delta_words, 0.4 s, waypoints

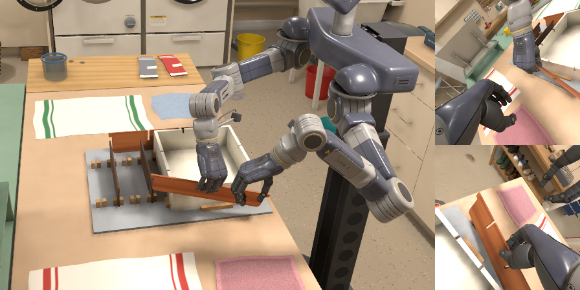R 34 878 1240, -20 95 22, 50 30 -82, 0, tips 24 45 122, 20 57 126, 5 50 124, -11 44 119, -27 51 110. L 138 800 1093, 0 100 0, 100 0 -9, 25, tips 15 -27 124, 21 -67 125, 4 -67 125, -12 -68 122, -28 -70 109. Base. Camera 1007, 3 51 86, 100 -7 0

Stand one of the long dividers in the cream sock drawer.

R left 8 up 55 away 38 tipnear 3 cw 16 tipleft 2t492533480i498470485m500491495r499501501l500501500 L right 0 open 1t500500500i500500501m500500500r500500500l500500500
